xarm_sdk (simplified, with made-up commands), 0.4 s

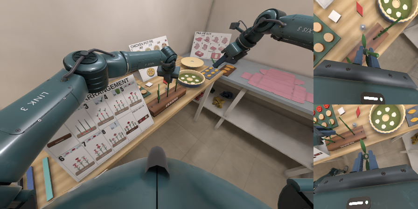R 627 -303 293, 40 30 -87, 59 -81 0, 17. L 660 -72 177, 49 -13 -86, -27 -96 0, 16. Base. Head 0 46. Camera 110 0 534, 70 0 -72, 0 -100 0
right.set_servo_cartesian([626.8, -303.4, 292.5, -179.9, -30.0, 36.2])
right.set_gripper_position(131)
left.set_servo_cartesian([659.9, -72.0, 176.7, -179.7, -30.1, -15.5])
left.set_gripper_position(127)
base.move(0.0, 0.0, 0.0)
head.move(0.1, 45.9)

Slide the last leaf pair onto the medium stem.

right.set_gripper_position(78)
left.set_servo_cartesian([659.6, -72.3, 174.8, -179.7, -30.1, -15.5])
left.set_gripper_position(116)
base.move(0.0, 0.2, 0.0)
